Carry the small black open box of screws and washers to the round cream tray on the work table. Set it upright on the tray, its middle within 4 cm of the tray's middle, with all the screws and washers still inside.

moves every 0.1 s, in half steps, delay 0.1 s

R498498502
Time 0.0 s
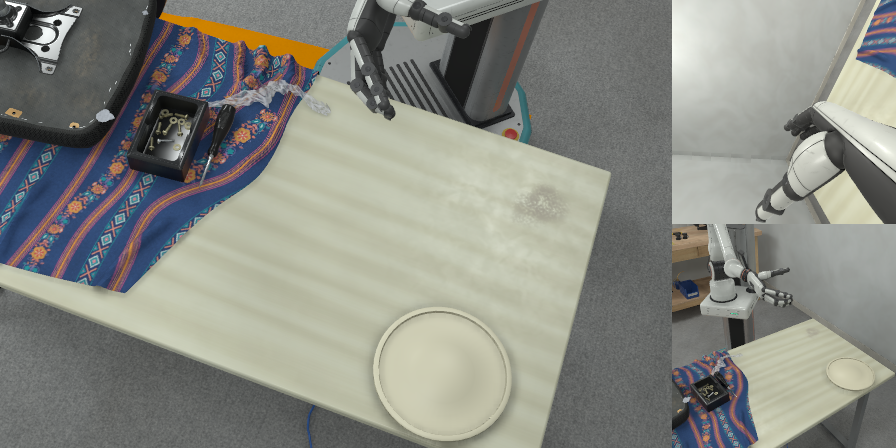C564 R544783457561495421430543443136t521485675i530648677m506649678r482650673l460647646e573716601

R492506502502502502500t500501500r500496500l500497501
R484516500505502503500t500509502i500496501m500497500
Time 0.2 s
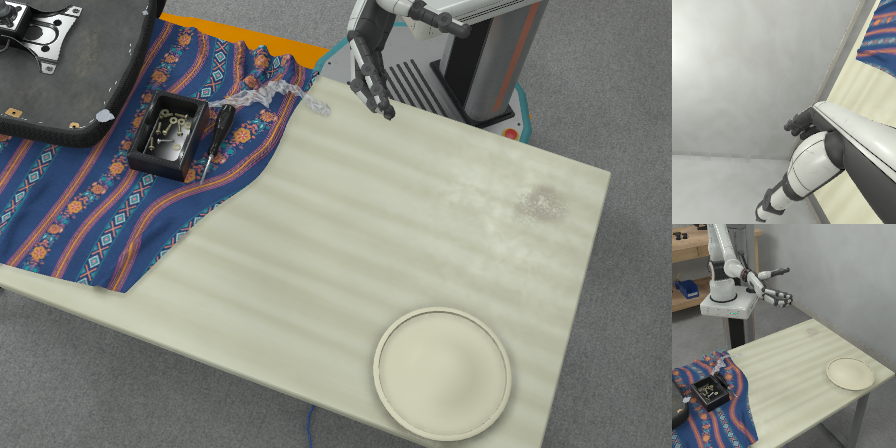C564 R544783457561496421430543444136t521485675i530648677m506649678r482650673l460647646e573716601

R467532497512506508500t500502501i500498501r500498500l500499500
R450550495519508510500t500508502i500496501m500497500l500501500
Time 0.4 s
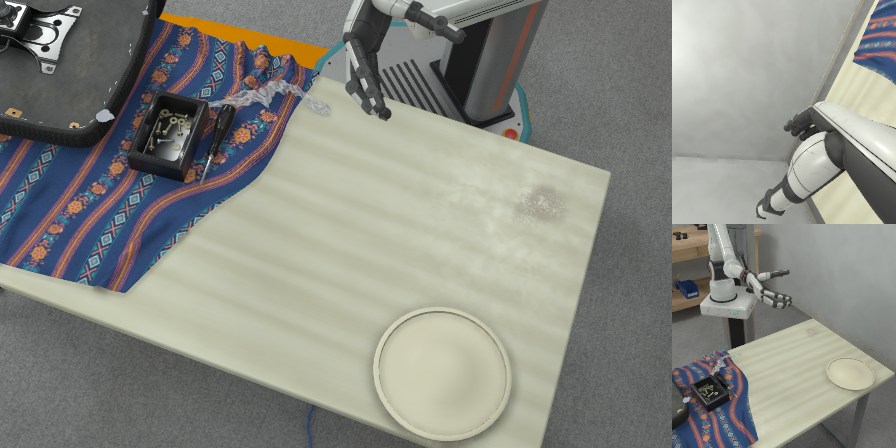C564 R542786457560499420428544446136t521489676i530646678m506647678r482646673l460644647e572716600

R438560498523510513500t500498500i500499500
R431564501525512513500m500499500r500499500l500499501
